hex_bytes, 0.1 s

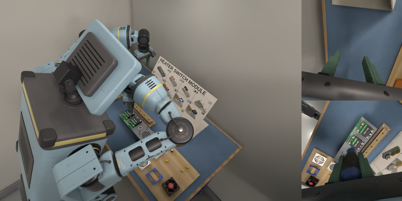R -70 759 608, 0 100 1, 5 -1 100, 29. L -16 847 1014, 1 100 0, -85 1 -52, 51. Base. Camera 973, 3 76 64, 100 -4 0

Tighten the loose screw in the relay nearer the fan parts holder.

80180880680A80152FFFD8008008008008008008A7800800800
